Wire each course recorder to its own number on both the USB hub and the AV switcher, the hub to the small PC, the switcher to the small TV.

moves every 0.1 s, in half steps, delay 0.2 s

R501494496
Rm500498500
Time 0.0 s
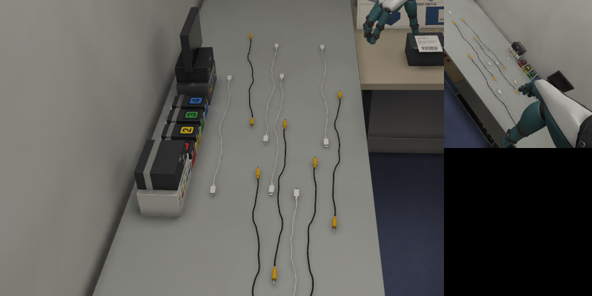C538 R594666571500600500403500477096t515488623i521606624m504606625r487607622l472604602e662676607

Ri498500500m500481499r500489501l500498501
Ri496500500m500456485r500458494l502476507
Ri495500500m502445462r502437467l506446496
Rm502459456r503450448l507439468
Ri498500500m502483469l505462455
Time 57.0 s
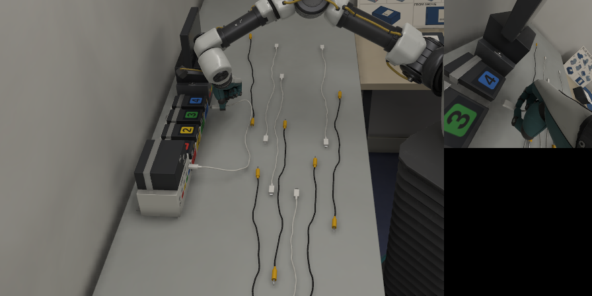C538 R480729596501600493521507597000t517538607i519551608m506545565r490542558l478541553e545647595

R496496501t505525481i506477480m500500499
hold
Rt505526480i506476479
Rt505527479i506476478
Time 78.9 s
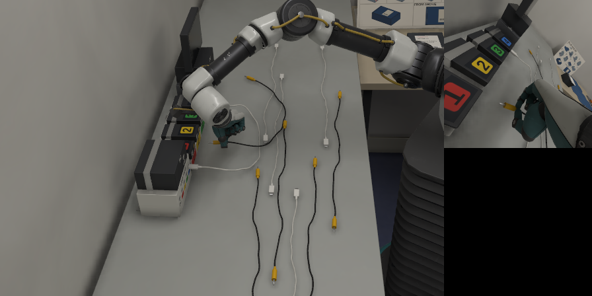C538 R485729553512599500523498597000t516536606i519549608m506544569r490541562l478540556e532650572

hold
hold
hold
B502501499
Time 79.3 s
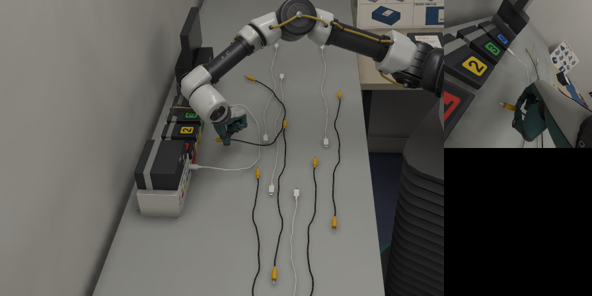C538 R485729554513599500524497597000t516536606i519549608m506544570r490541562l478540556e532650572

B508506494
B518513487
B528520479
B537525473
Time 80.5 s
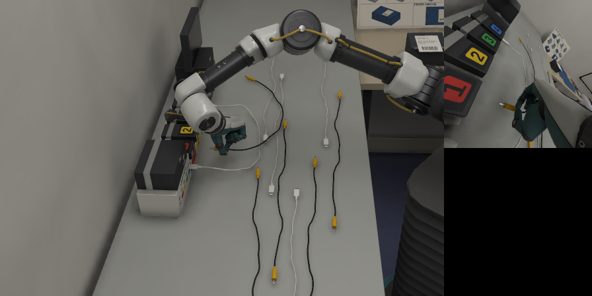C538 R484729543513599498540497592000t516536606i519549608m506544570r490541562l478540556e534650553

hold
hold
hold
hold
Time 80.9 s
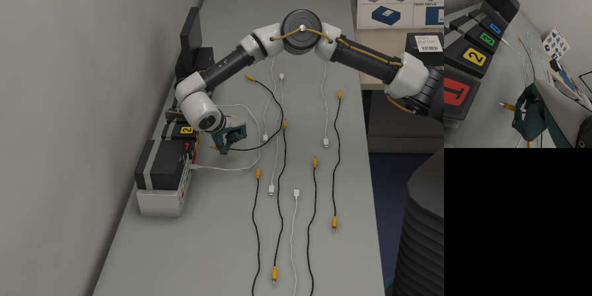C538 R485729544513599497540497592000t516536606i519549608m506544570r490541562l478540556e534650553

hold
hold
hold
R494496511499502497500
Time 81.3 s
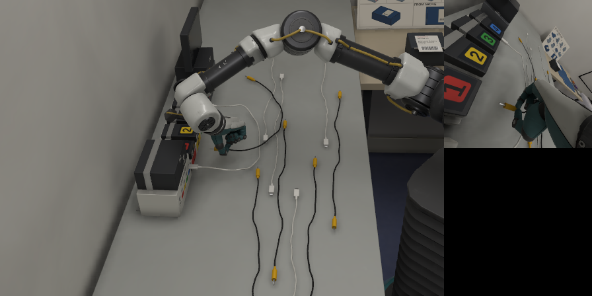C538 R485729543513599497540497592000t516536606i519549608m506544570r490541562l478540556e534650553

R483496522497506495500
R476498524497506495500
R476498517499504496500
R485496508
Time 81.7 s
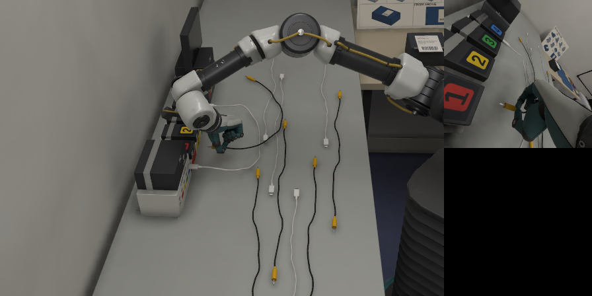C538 R481729546516599496543497590000t516536606i519549608m506544570r490541562l478540556e532653552

hold
hold
hold
hold
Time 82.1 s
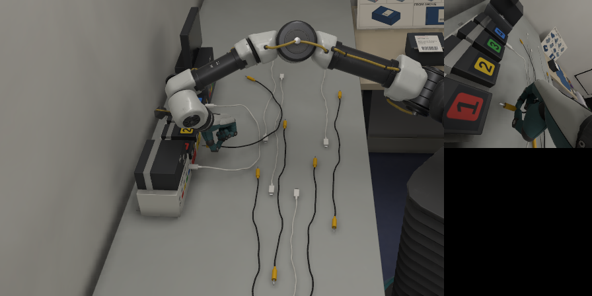C538 R479729547517598496543497590000t516536606i519549608m506544570r490541562l478540556e531654549

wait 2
R494496500501494504500
R483494501500490506500
R481494500501490504500
R485494501501494503500
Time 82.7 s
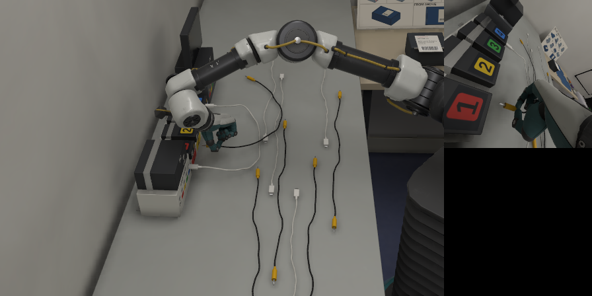C538 R477729548515599496540497592000t516536606i519549608m506544570r490541562l478540556e531654549

R491496501
R496496501
R497496501
R497496501
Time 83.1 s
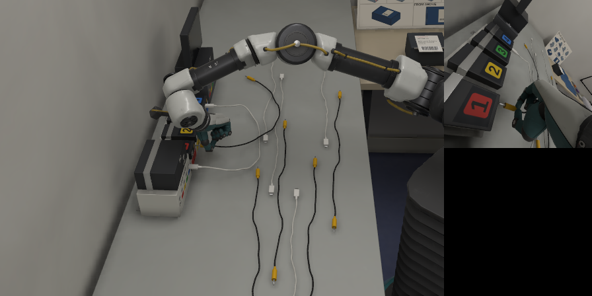C538 R474729548514599497538497593000t516536606i519549608m506544570r490541562l478540556e530655547

R497496501
R498496499
R497496501
R496496501
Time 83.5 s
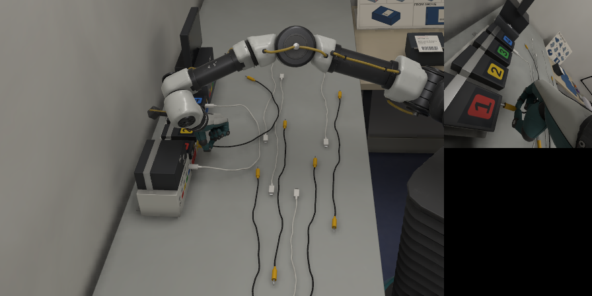C538 R473729548514599497538497593000t516536606i519549608m506544570r490541562l478540556e530656546

hold
Rr500500501
Rl501500501
hold
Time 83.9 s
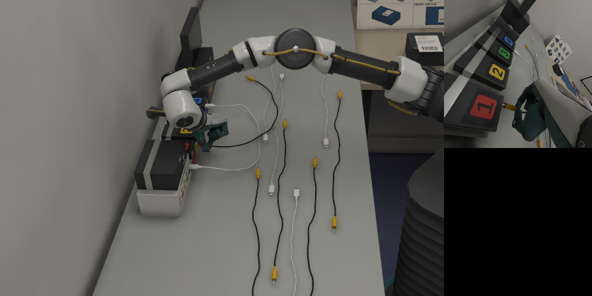C538 R473729548514599497538497593000t515536606i519550608m506544570r490541562l478540556e530657545

Rm500500501
R499496502501494504500
R501496503501484511500
R501496503501478517500
R502494501502474520500
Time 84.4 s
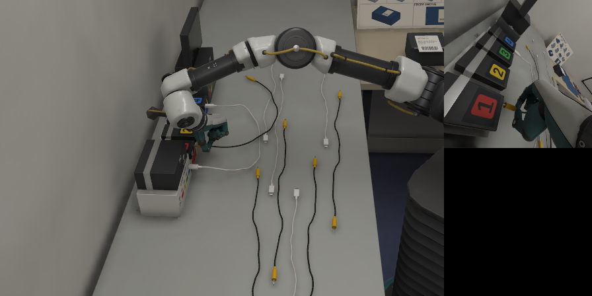C538 R472729548510599498532498595000t515536606i519550608m506544571r490541563l479540557e531655547

R502496501503474518500
R500496500503474518500
R500496500502480513500t503506497i502493495
R500494500501488509500
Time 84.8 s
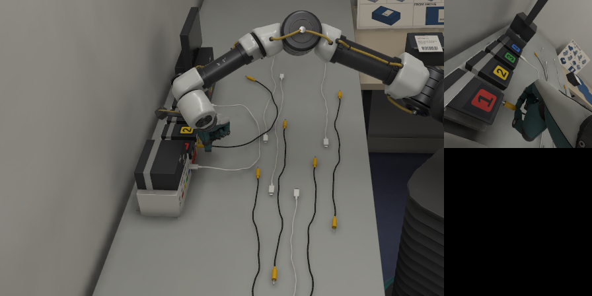C538 R472730548498600501515500599000t515536606i519550608m506544571r490541563l479540557e534650554

Rt503507496i502491494
hold
Rt503509496i502490493m500500499r500500499l500500499
hold
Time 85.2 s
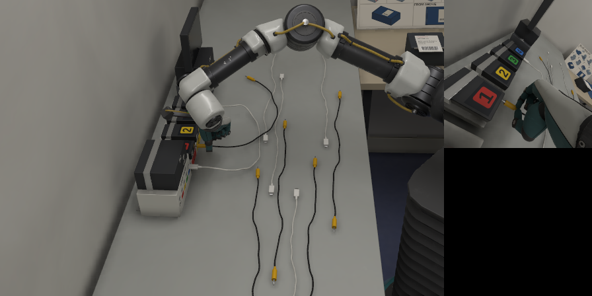C538 R472729548496600501512499599000t516536606i519550608m506544571r490541563l479540557e535649556

R494496500t503510495i502489492
R489496501
R487496500t503511494i502488491m500500499
R489496501
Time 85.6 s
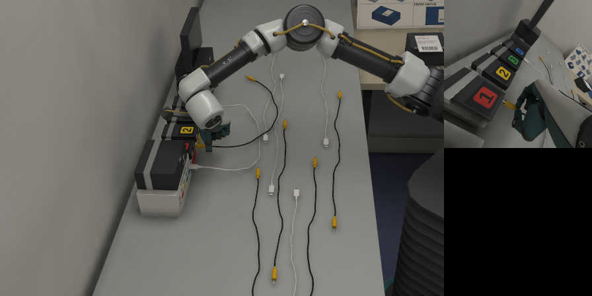C538 R471729548496600501512499599000t516536606i520550608m506544570r490541562l479540556e535649555

R489494501t503513493
R487494500t504513493i503487490r500500499l500500499
hold
R487496500t504514492i503486489m500500499
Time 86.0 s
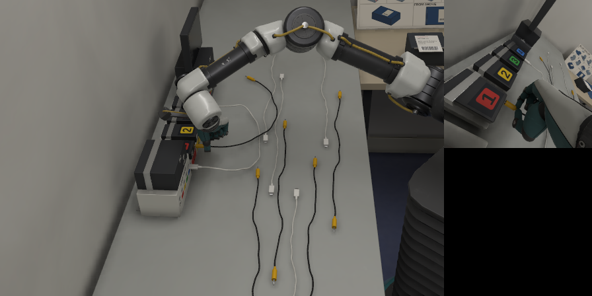C538 R470729548497600501512499599000t515536607i519550608m506544569r490541562l479540556e535650554

R487496500
Rt505516491i504485488
R487494500
Rt505517490i504484487m500500499r499501499l500501499
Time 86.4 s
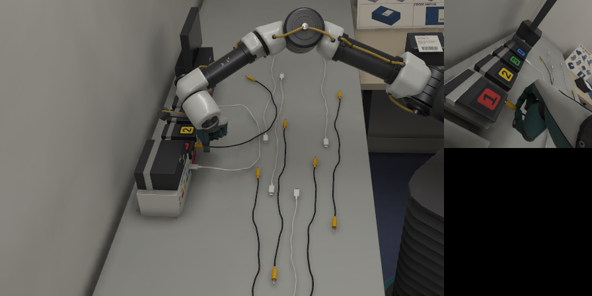C538 R469729548496600501512499599000t515536607i519550608m506544568r490541561l479540555e534650553

R492494499
Rt505518489i504483486
hold
Rt505519488i504482485r500500499
hold
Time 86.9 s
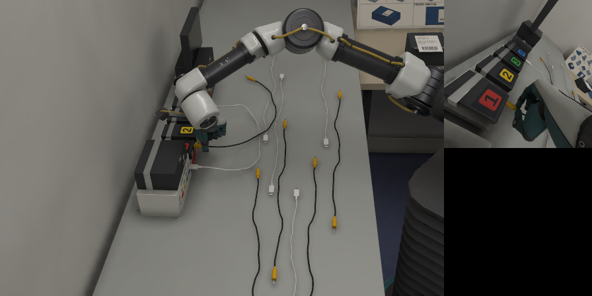C538 R469729548497600501512499599000t515536607i519550608m506544567r490541560l478541554e534650553

R500498500t505520487i504481484m500500499
R498496499
Rt505518488i504483485
R501494498t504510494i502494493m500500502r500500502l501500502
R503496499t503500498i499507498r500500504l500500502
Rt503496500i499511500m500500507r500500504l501498504
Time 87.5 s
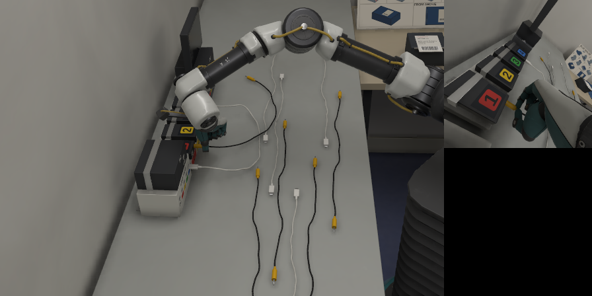C538 R469729548496600501512499599000t515536606i519550608m506544567r490541559l478541554e534650553

R504494501t502494501i498512501r500500503
R506494500t501494502i499508501r500500502l501499503
R508494501i500502500r500500502
R506494500t500499500i500499500r500499501l500500501
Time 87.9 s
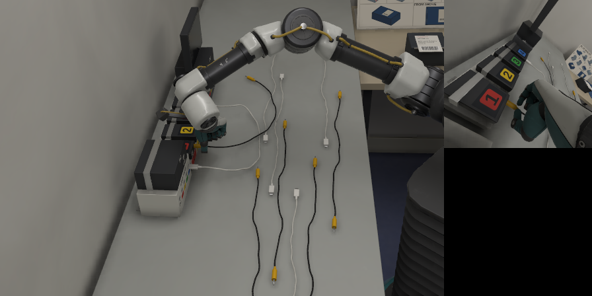C538 R469729548496600501512499599006t518532606i518563608m507544574r490541564l479539558e535649554

R506488500t500501500r500499501
R507478498
R515464499
R526450498
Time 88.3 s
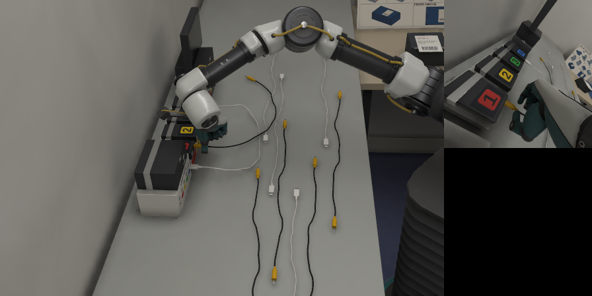C538 R470728548496600501512500599006t518531607i518562608m507544574r490540566l479539559e535649555

R528454498
R519472500
hold
hold
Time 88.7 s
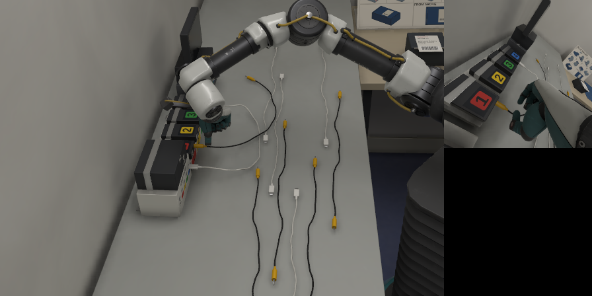C538 R474721548496600501512500599006t518532607i518562608m507544574r490540566l479539559e538645559

hold
B500500499
B499499491
B497496475
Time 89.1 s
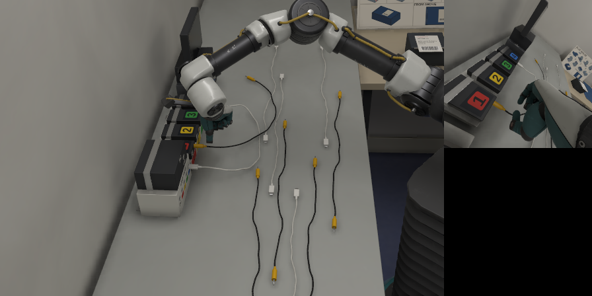C538 R474721548496600501512499599006t518532607i518562608m507544574r490540566l479539559e538645559

R504496501 B494493457
B492491443
B491490435
B491490431
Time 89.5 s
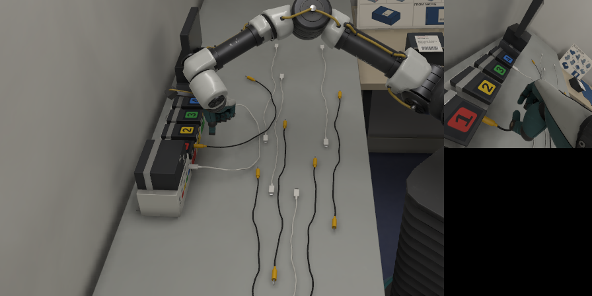C538 R478720565496600502520499598006t518532607i518562608m507544574r490540566l479539559e545645574

B491490433
R503496497500500500500 B492492441
R503496497 B494493454
B496496471
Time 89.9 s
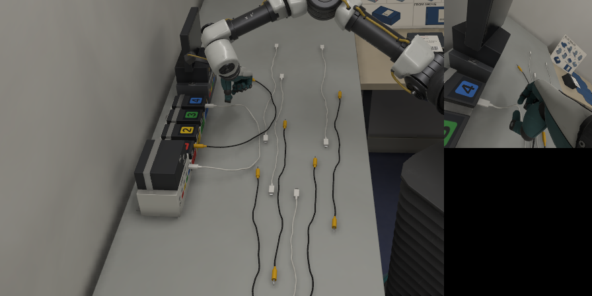C538 R494720606496600502540500592006t518532607i518562608m507544574r490540566l479539559e559645597

hold
hold
hold
hold
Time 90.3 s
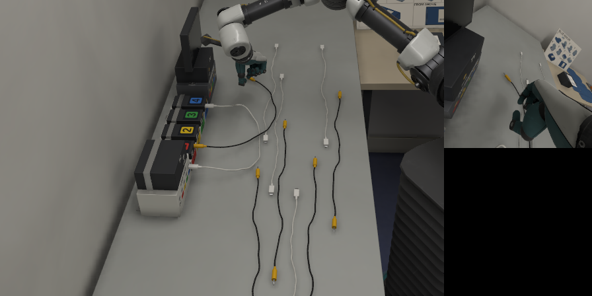C538 R499720615497600502545500589006t518532607i518562608m507544574r490540566l479539559e563645603

hold
hold
hold
hold
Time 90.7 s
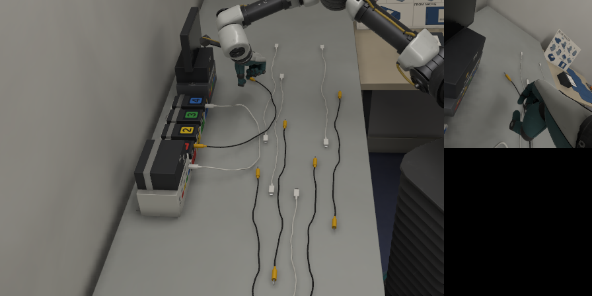C538 R499720615497600502545500589006t518532607i518562608m507544574r490540566l479539559e563645603

R510502520501508503500t500499500i500501500
R519508546503516505500
R527518574504526508500
R531522588504532508500
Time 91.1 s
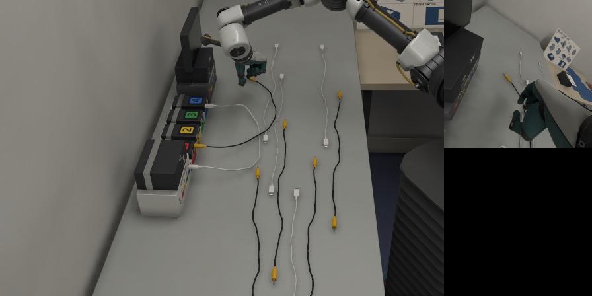C538 R500721619495600503549500587007t518531607i518563608m507544574r490540566l479539559e564647606

R531530592506534508500
R531534586506532506500
R527538567507526504500
R519534546505518504500
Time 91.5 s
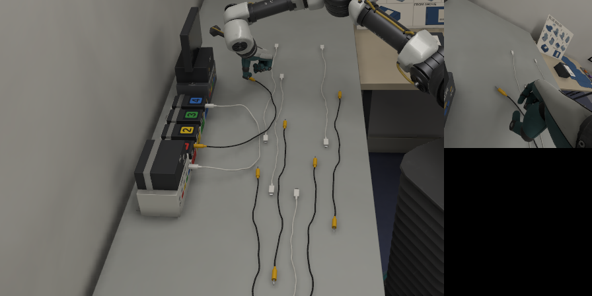C538 R505728637491599507567500574007t518531607i518563608m507544574r490540566l479539559e569657615

R512520523503510503500
R506506506
hold
hold
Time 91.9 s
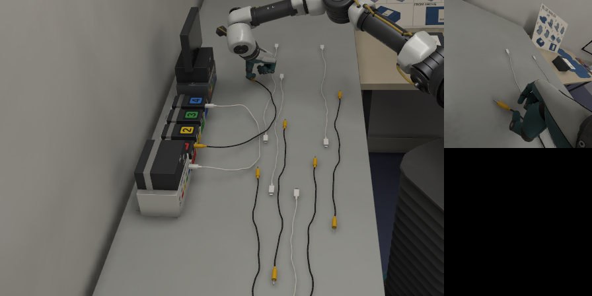C538 R507733643490599510573500568007t518531607i518563608m507544574r490540566l479539559e569661617

hold
R496508505
R491522510500502500500
R491530510
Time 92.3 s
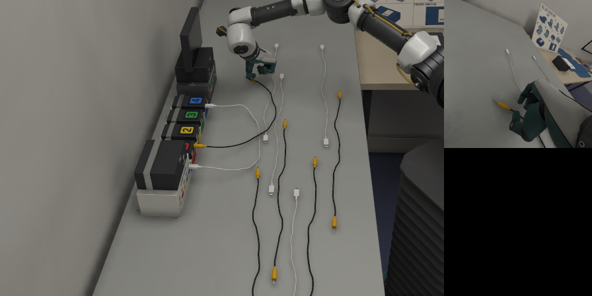C538 R507734643490599510573500568007t518531607i518563608m507544574r490540566l479539559e568661616

R494530506
R499518502500500500500
hold
hold
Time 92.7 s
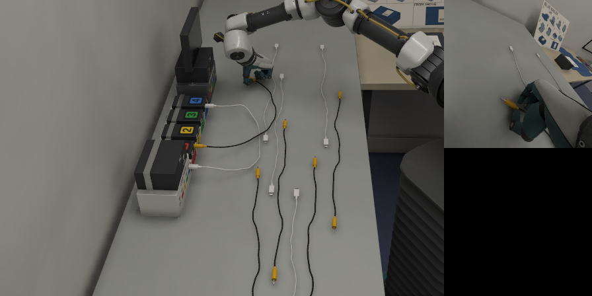C538 R505740645491599511574500567007t518531607i518563608m507544574r490540566l479539559e564662613

Rt500505500i501495500
hold
Ri500495500
R504496499i500495500
Ri500495500
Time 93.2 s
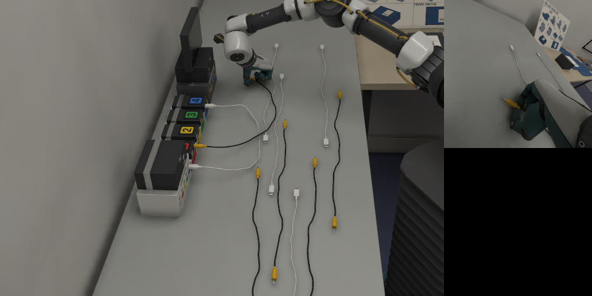C538 R505740645491599510574500567001t518535607i519559608m506544574r490540566l479539559e564662613

Rt500501500i501495500
Rt500502500i501495500
Rt500500499i501498499
Rt500505497i501494496m500500498r500500498l500501498
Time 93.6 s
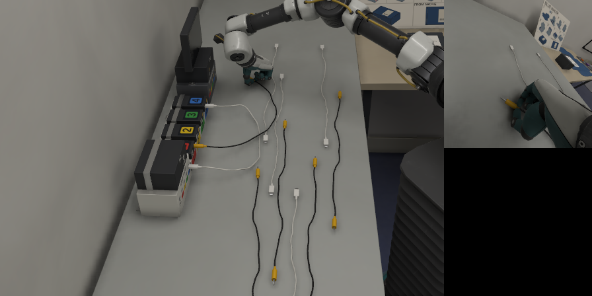C538 R505740645491599510574500567000t518536607i519554608m507544574r490540566l479539559e564662613

Rt501510494i502490493m500500497r500500497l501500497
Rt501512494i502489494m500500497r500500497l501500497
Rm500500497r500500497l501501497
Rm500500497r500500497l501501498
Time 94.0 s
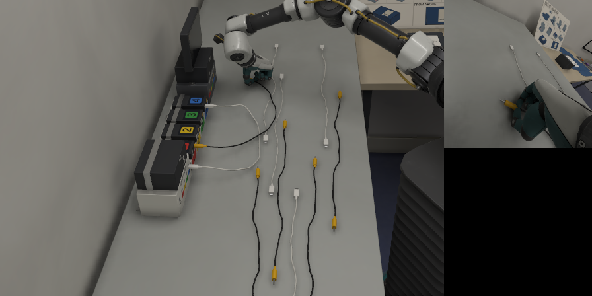C538 R505740645491599510574500567000t518537606i519551607m507544571r490540564l479539557e564662613

Ri502490494m500500497r500500497l500500498
Rt501512494m500500497r500500497l500500498
hold
R504494499t503519488i504484488m500500497r500501498l500501498
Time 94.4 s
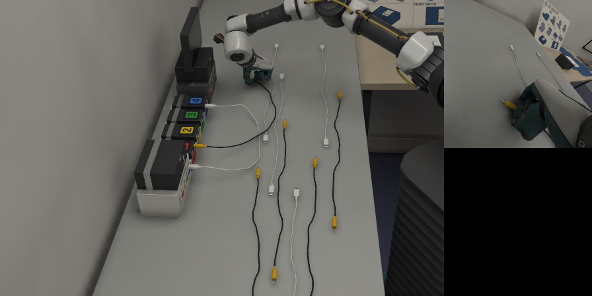C538 R505740645491599510574500567000t517537606i519551608m507544567r490540560l479540554e564662613

R504488499t505527479i506476478m500501498
R505474491500494500500t505529476i506475476m500501498l500501499
R507458477499486497500m500501498r500501499l500501499
R509448452497472497500i507474476
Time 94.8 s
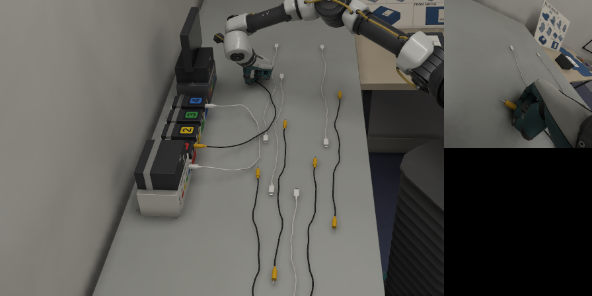C538 R505738645491599510573500568000t517539606i519551607m507545565r490541558l478541552e565662613

R509446427496456494500t505526479i506476478
R504454411496442494500t505524482i506477481r499501499
R494466408496438492500t504522484i505479483m500500501
R473478414497440491500t503520487i504481486r500501500l501500501
